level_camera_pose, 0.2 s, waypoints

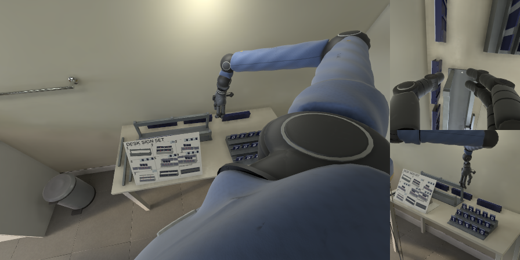R 152 755 749, -3 100 7, 18 8 -98, 48, tips 0 -36 177, 15 34 178, -15 35 178. Base. Head -41 52. Camera 955, 0 79 61, 100 0 0
R538689437497600507518508402048t500500500i500500500m500500500 B500500500 E500500

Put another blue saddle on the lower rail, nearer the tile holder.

R550693443497599510518510402048t500499500 E501500
